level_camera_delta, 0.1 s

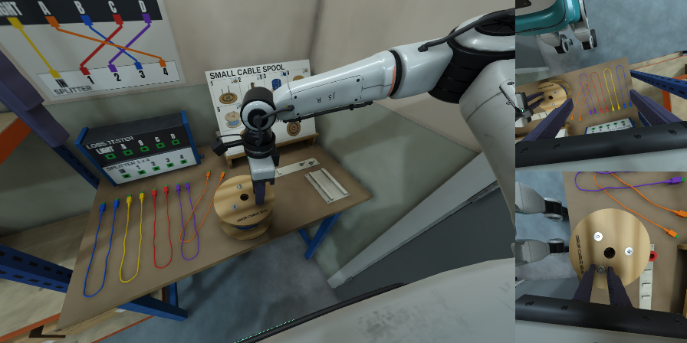R 3 402 295, 0 100 0, -17 0 99, 27. L -307 114 154, 0 100 0, -96 0 -28, 128. Base. Camera 518, 0 72 70, 100 0 0

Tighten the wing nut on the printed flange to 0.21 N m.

R501501500500553500489 L500500500 B500500500
